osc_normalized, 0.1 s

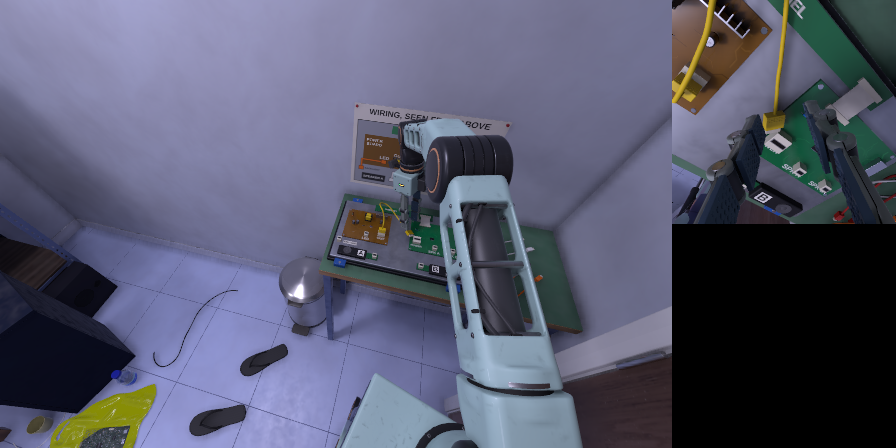R 587 254 80, -9 -22 -97, 97 -25 -3, 41. Base. Camera -14 174 741, 54 32 -78, 51 -86 0

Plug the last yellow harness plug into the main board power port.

[0.003, -0.002, -0.021, -0.018, 0.021, 0.016, 0.41, 0.000, 0.000, 0.000]
